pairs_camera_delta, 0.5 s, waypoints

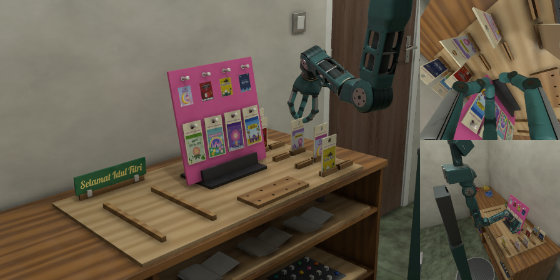R 307 -85 1819, -17 86 49, -34 41 -84, 14, tips 0 -8 152, 24 14 152, -8 4 152. Base. Camera 676, -4 -95 -30

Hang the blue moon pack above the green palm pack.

position x=+59 y=+12 z=+30 rotation rx=-0.7 ry=+0.6 rz=-1.8 grip=-1 thumb thumb_x=+0 thumb_y=+1 thumb_z=+0 index index_x=+0 index_y=+0 index_z=+0 middle middle_x=+1 middle_y=-1 middle_z=-1 | base forward=+0 left=+0 turn_left=+0.0
